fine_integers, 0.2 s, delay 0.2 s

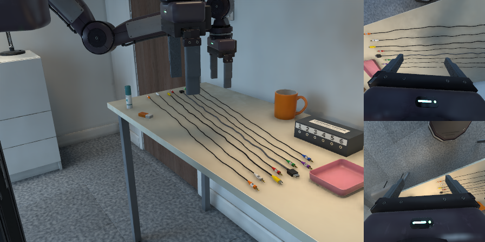R 383 -341 312, 0 0 -100, 0 100 0, 110. L 586 54 200, 0 0 -100, 0 100 0, 110. Base. Camera 261 -872 444, 20 91 -36, 97 -23 -4
38272,-34108,31202,5,-31391,-26,11000,58575,5363,19958,-1,-31393,-24,11000,0,0,0

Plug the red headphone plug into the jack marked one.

38198,-34109,31208,4,-31406,-17,11000,58515,5310,19986,-2,-31406,-14,11000,5523,664,-2240
